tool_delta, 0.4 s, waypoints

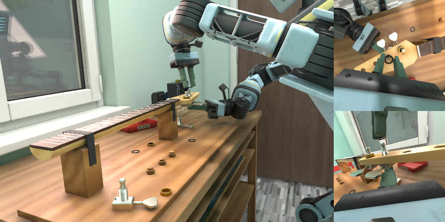R 86 188 1035, -98 -11 -16, -16 -1 99, 0. L 82 98 1032, 15 96 -23, -84 1 -54, 25. Base. Camera 286, -1 19 98, 100 5 0

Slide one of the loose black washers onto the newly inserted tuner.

R503500500500501500500 L498500520500487500497 B500500500
